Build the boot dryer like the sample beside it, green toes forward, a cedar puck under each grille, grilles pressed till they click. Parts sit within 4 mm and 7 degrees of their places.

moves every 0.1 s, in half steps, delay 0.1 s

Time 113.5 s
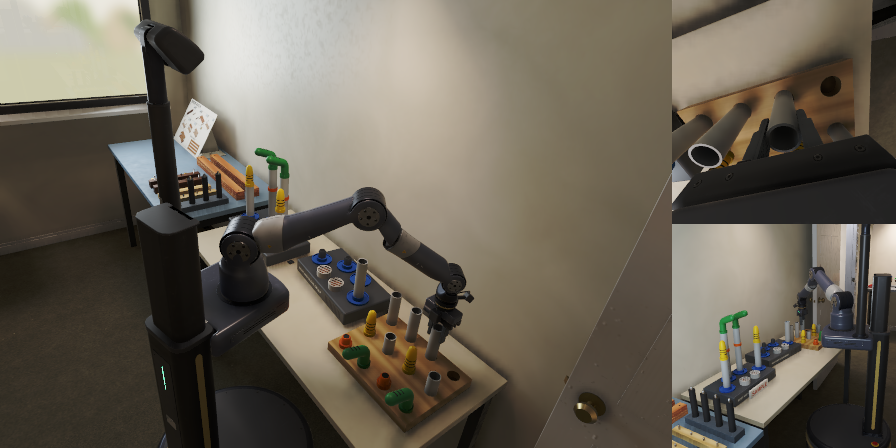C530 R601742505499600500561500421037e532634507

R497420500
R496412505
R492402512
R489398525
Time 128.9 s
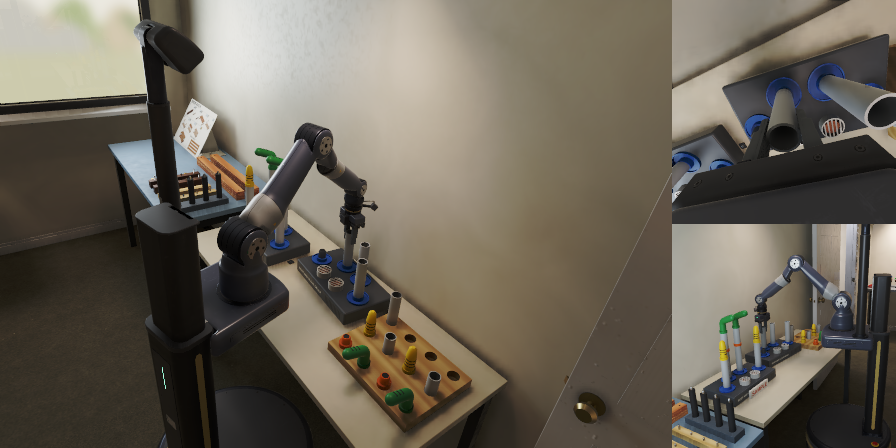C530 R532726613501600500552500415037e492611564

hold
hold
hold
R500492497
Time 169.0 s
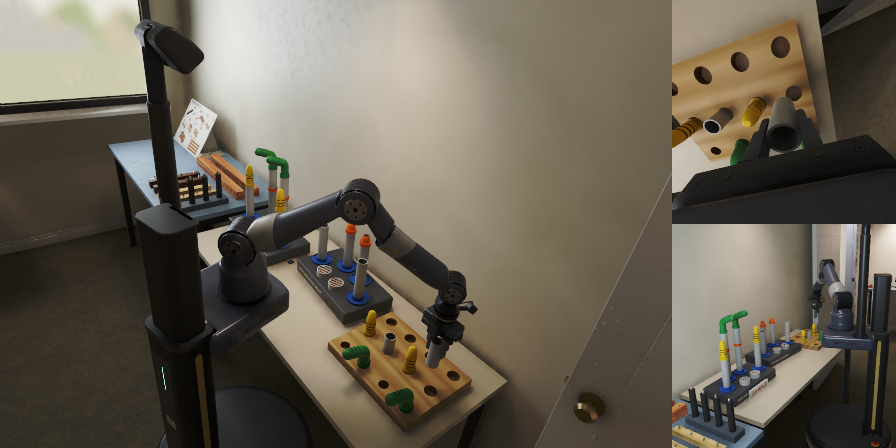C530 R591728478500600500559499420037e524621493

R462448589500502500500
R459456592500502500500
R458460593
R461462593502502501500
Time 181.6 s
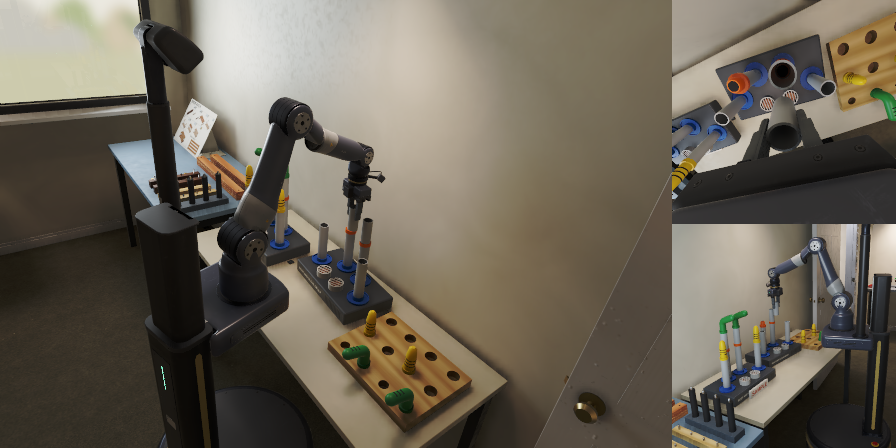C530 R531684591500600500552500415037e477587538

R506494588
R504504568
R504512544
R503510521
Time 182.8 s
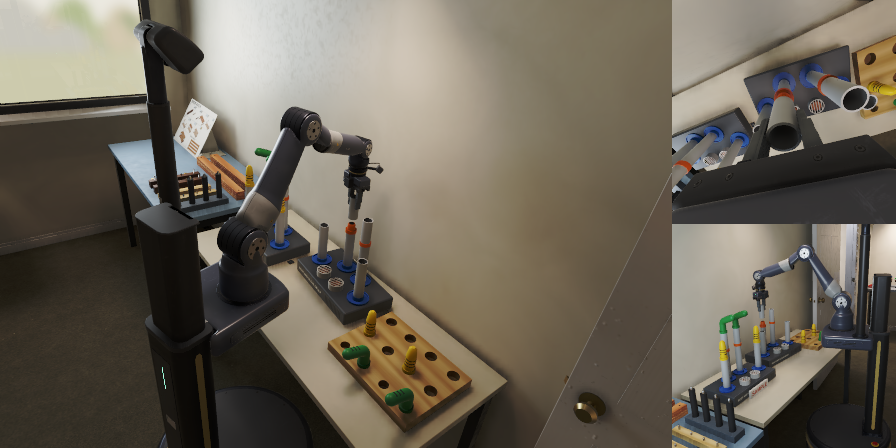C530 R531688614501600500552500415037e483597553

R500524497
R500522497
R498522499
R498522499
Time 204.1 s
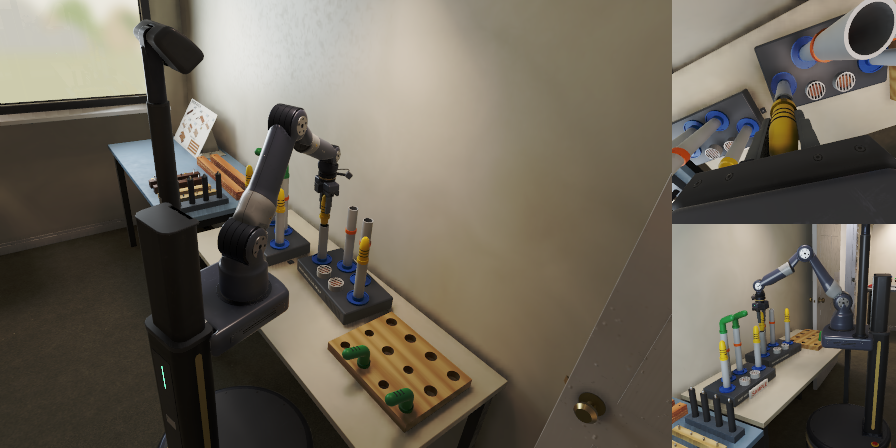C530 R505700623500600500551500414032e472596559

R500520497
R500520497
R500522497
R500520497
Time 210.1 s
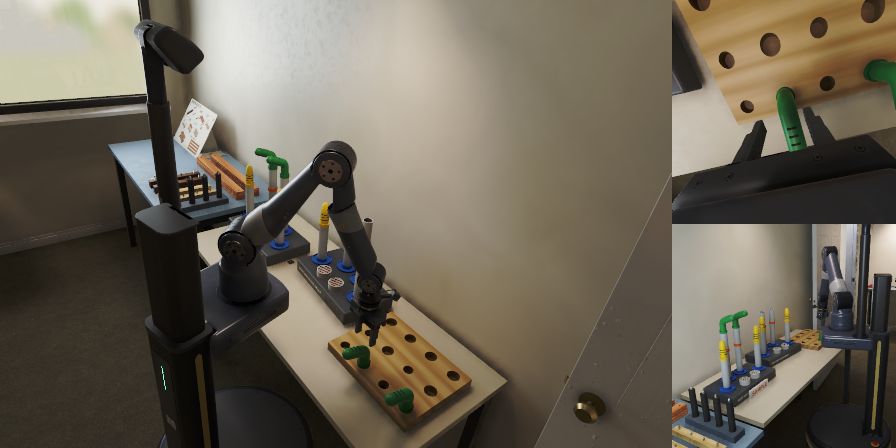C530 R543737492504600503561500420055e508601497

R504532498
R507562498499500502500
R506570500
R504560501
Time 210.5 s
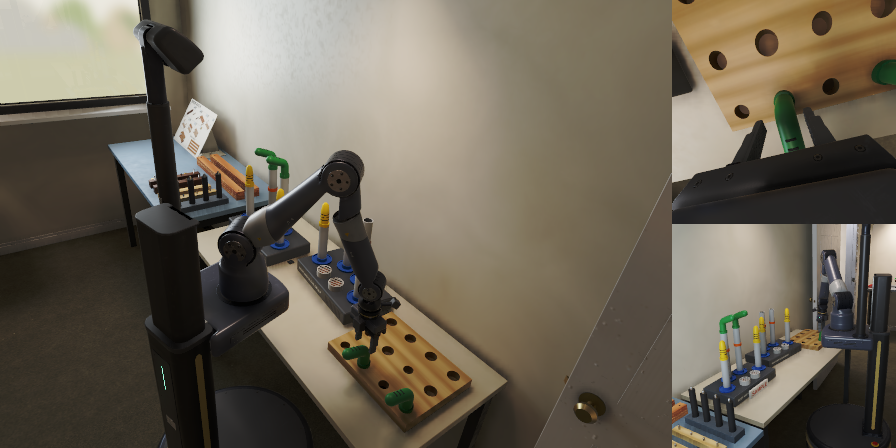C530 R544744491504600503560500420055e513606496

R502548501
R499536502
R499518502
hold
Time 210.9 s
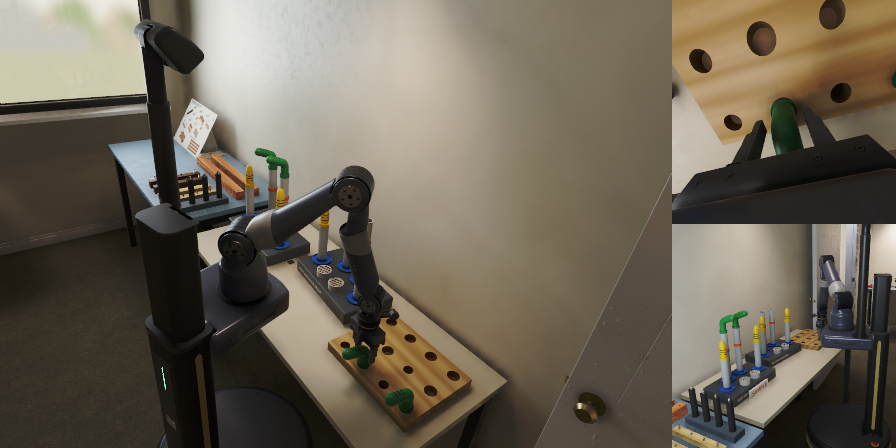C530 R544756492503600503561500420055e520615495

hold
hold
R498500499500500500466
hold
hold
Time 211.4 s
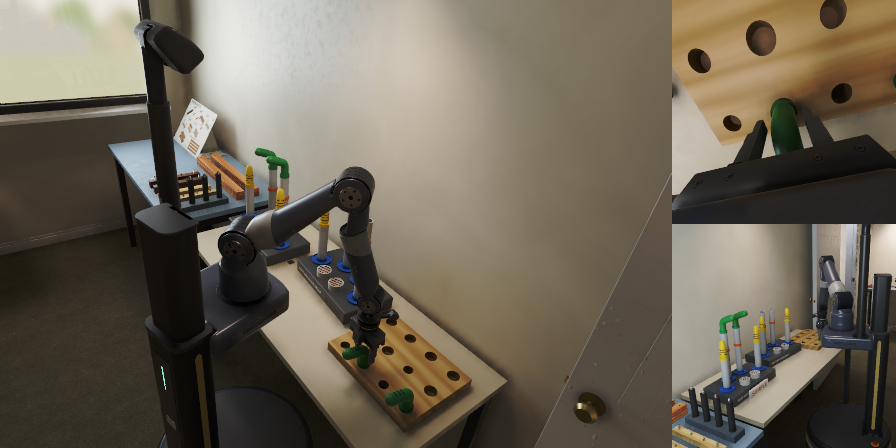C530 R544756492504600503561500420048e521616495

R499498502
hold
hold
R500482500
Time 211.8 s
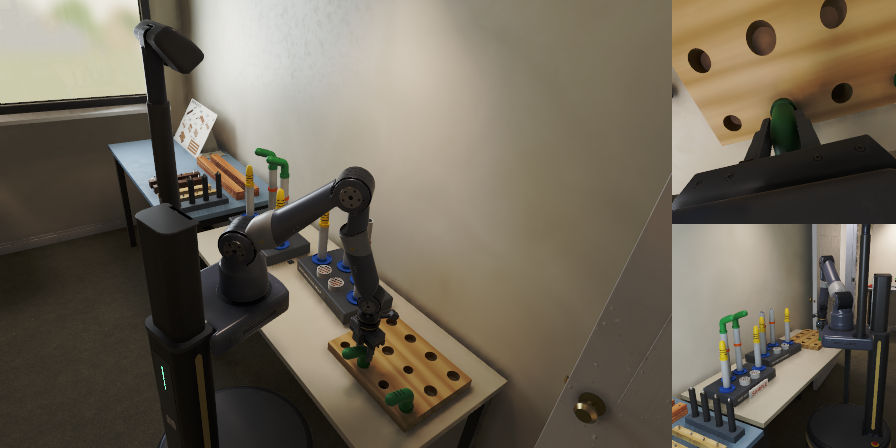C530 R544756492504600503561500420033e521616495

R500452500
R502430504
R504424511
R509426529
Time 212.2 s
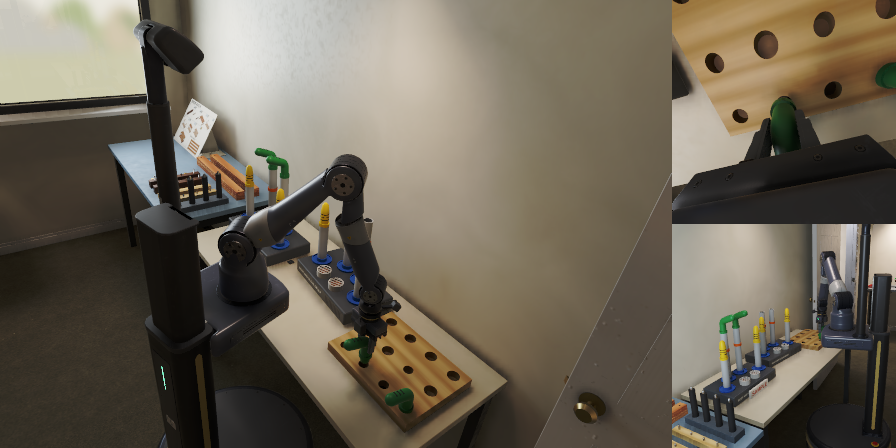C530 R545745492504600503560500420033e515609496

R519426551499502502500
R526426568497504503500
R527430575
R529432576500502503500
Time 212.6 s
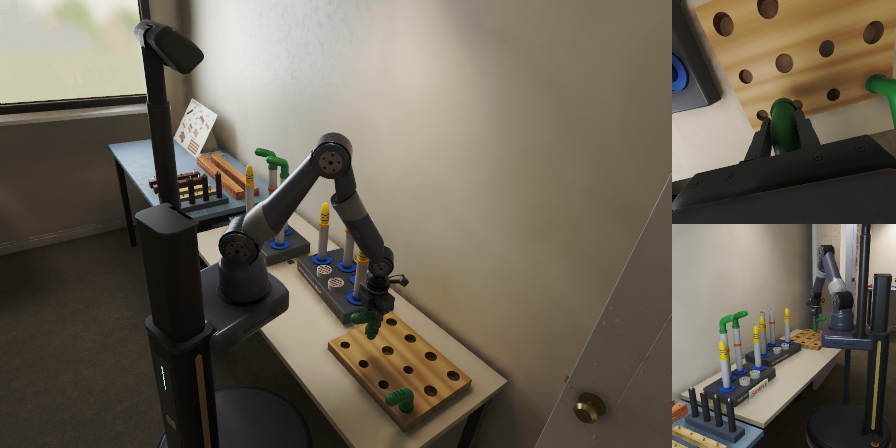C530 R549729504502600501559499419033e506599505

R528432578500502503500
R528432578499504502500
R525434578
R521434579500502503500
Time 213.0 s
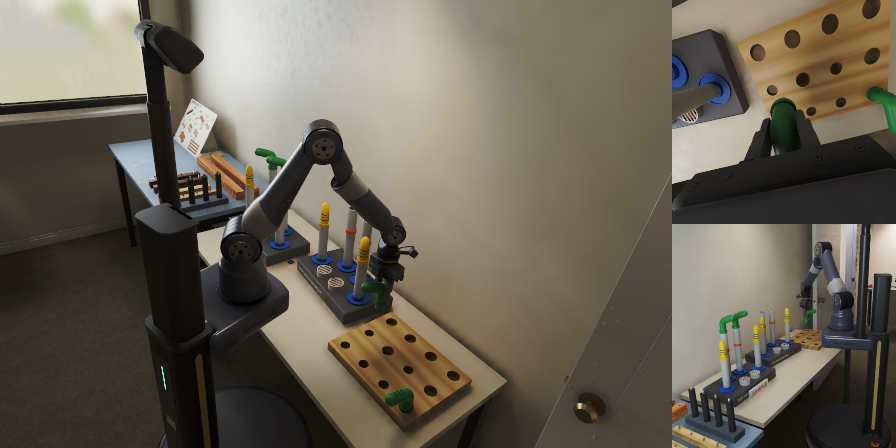C530 R556714521501600500557499418033e499594514

R515432580500502503500
R509430580499502502500
R504430581499502502500
R498432581499504502500
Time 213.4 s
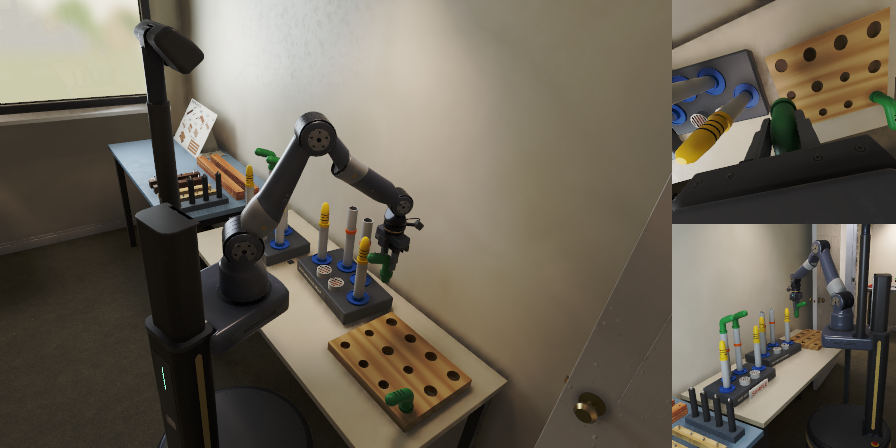C530 R559699539499600499556500417033e494591521

R492432581
R485432580500502503500
R481432582500502503500
R480434581500502503500
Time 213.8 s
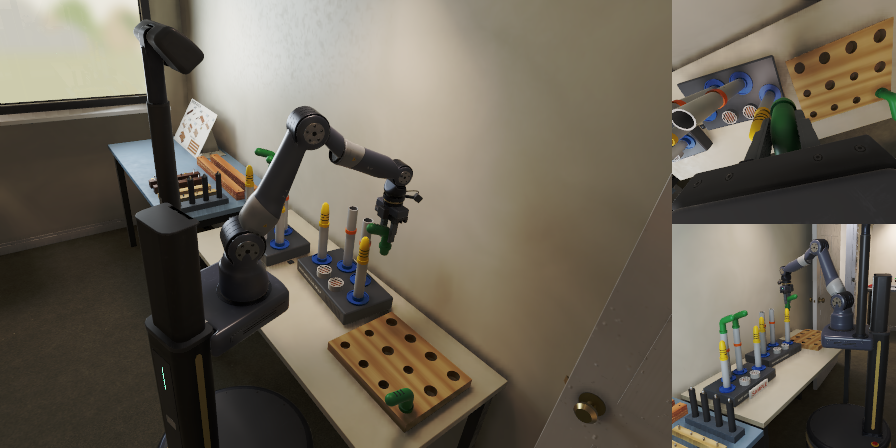C530 R557683558498600499554500416033e489589527

R478434579499504502500
R478438577499504502500
R479444575
R481460564500502503500
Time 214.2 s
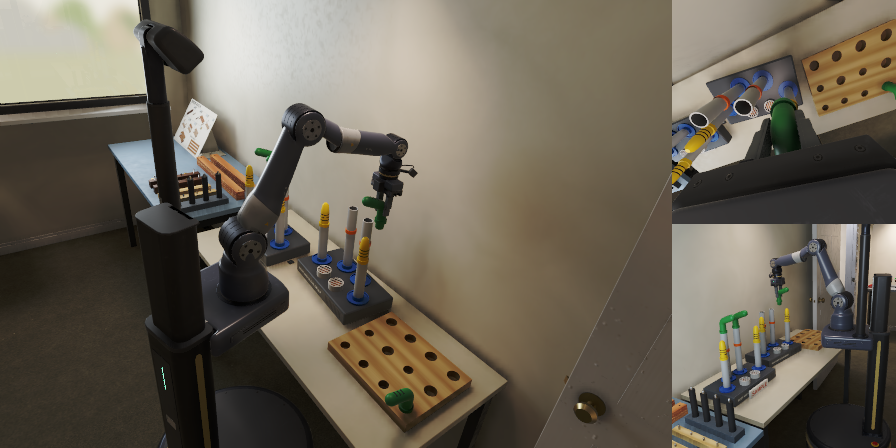C530 R552669575497600498552500415033e485589532

R486480549
R492494530
R495498512
hold
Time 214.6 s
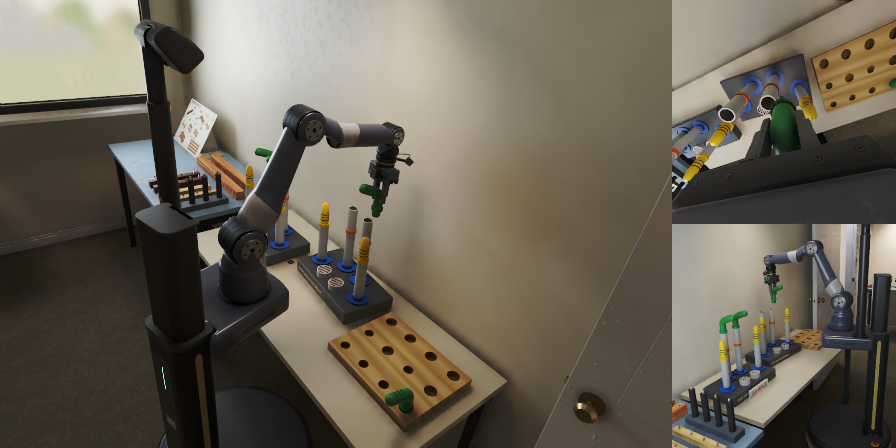C530 R550666585496600497552500414033e486591537

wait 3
R500500497
hold
R498498496
hold
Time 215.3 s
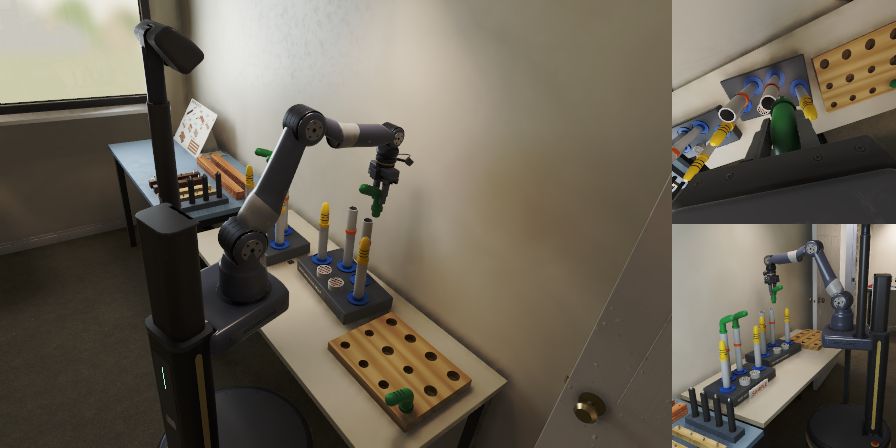C530 R550666585496600498552500414033e486591537

hold
R483510520500500500509
R467520540
R470524537
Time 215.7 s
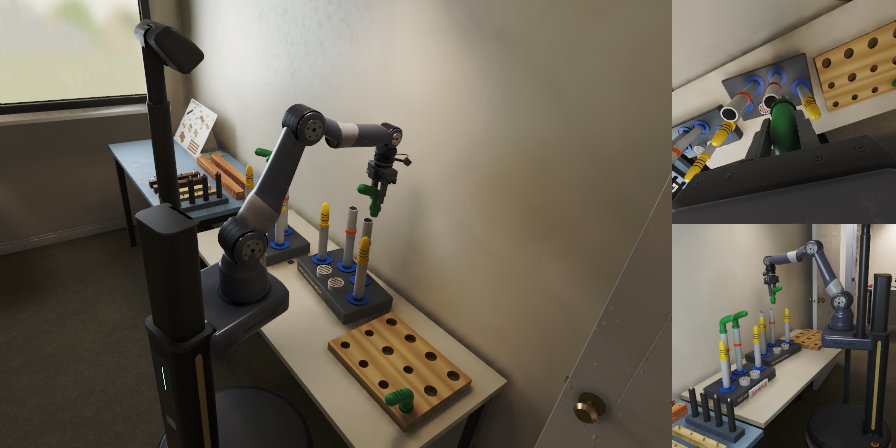C530 R547667588496600498552500414033e485591538

R483524520
R493524505
R497522500
R498520499
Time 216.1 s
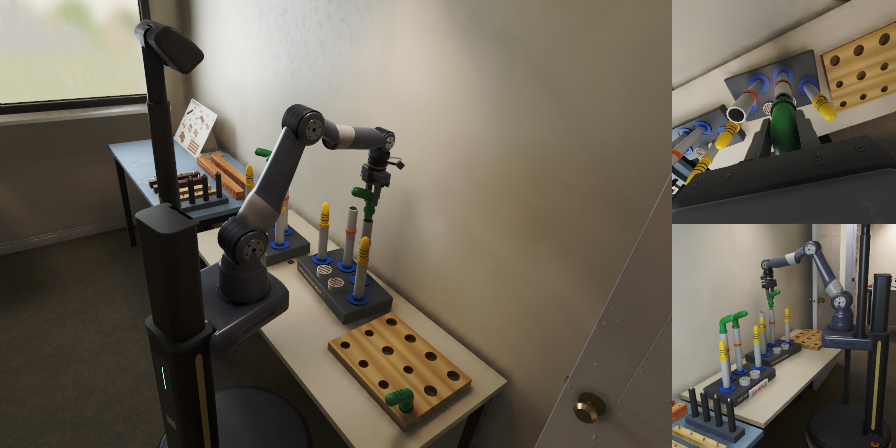C530 R544673592496600498552500414034e485592541

R498522499
R501522498
R503522500
R503520500
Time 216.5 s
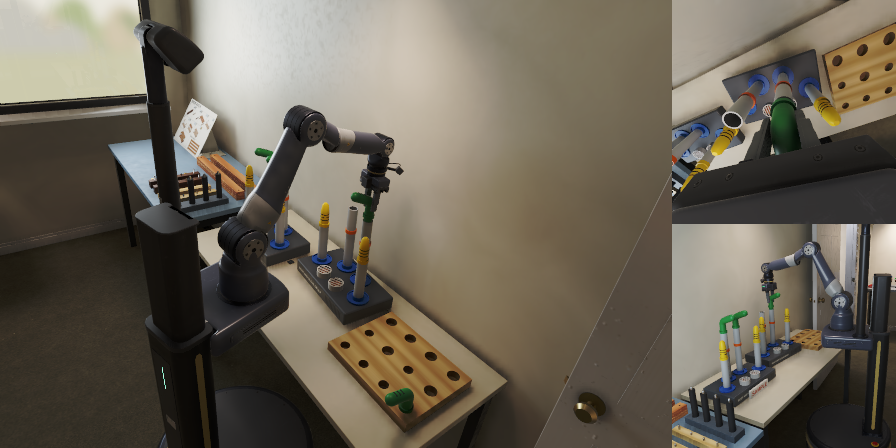C530 R544678592496600498552500414034e486593542

R500518497
R497512497
R495508496
R495512496
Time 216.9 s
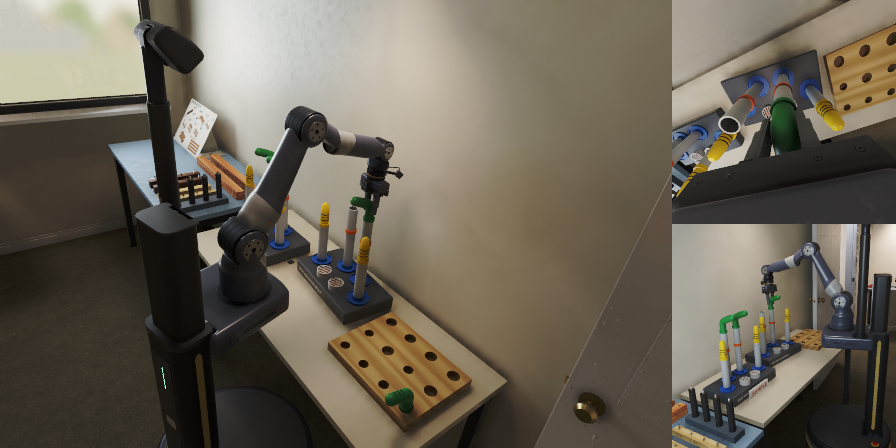C530 R545681592496600498552500414034e487593542

R497518497500498500500
R498520499
R498518499
hold
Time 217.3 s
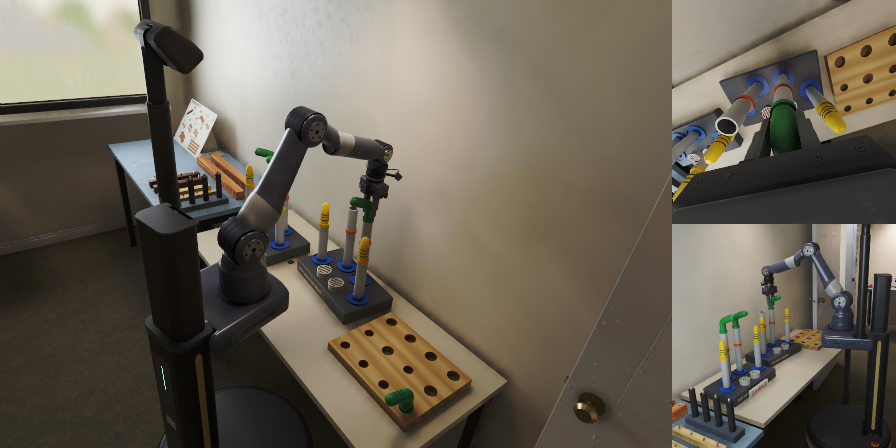C530 R544683592496600498552500415034e487593542

hold
hold
R498502499
hold
hold
R498498499
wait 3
R500500497500500500522
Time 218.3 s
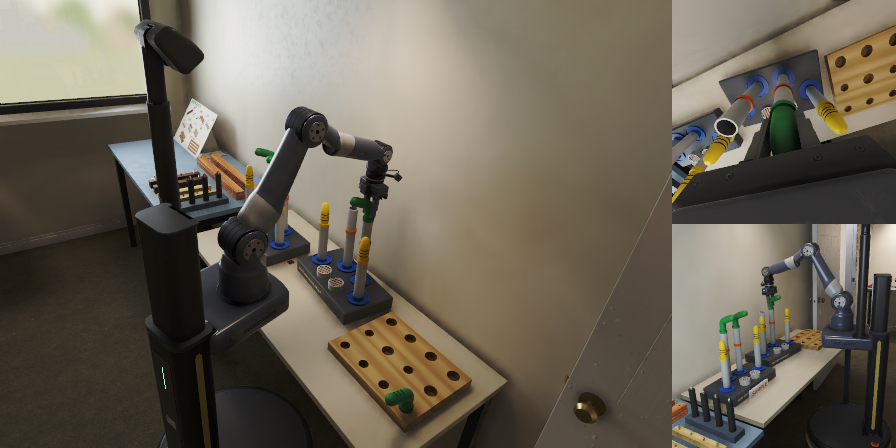C530 R544684592496600498552500415034e487594543

hold
hold
hold
hold
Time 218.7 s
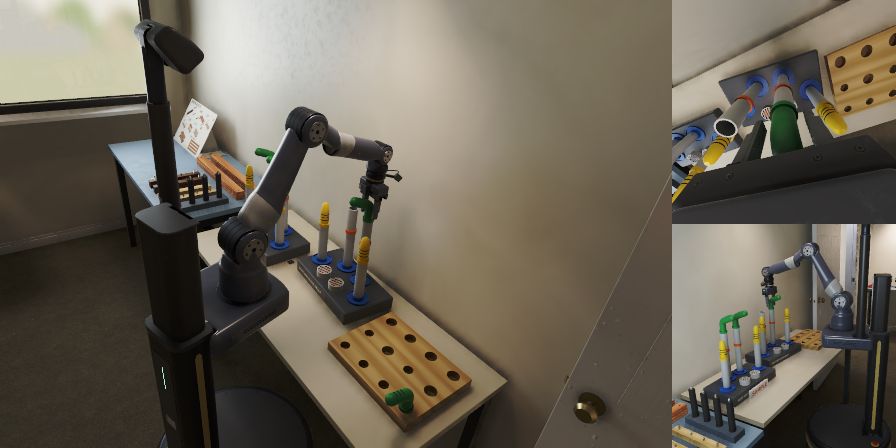C530 R544684592496600498552500415056e487594543

hold
R498486499
R498458499
R500432497
R500420497
